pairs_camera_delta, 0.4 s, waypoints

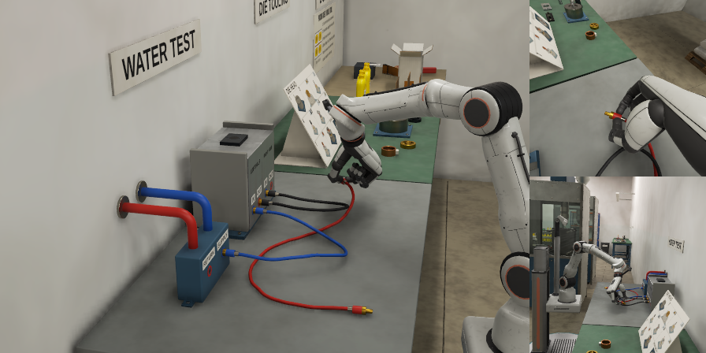R 223 22 1948, -39 73 56, 86 6 51, 0, tips 25 52 154, 26 82 156, 9 65 89, -15 61 80, -31 59 72. Base. Camera 777, -2 -94 -35

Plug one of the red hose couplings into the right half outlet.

position x=-78 y=-5 z=-12 rotation rx=-0.8 ry=-24.4 rz=-7.5 grip=-1 thumb thumb_x=+2 thumb_y=+14 thumb_z=-6 index index_x=+2 index_y=-15 index_z=-8 middle middle_x=+0 middle_y=+0 middle_z=+0 ring ring_x=+0 ring_y=+0 ring_z=+0 little little_x=+1 little_y=+0 little_z=+1 | base forward=+0 left=+0 turn_left=+0.0
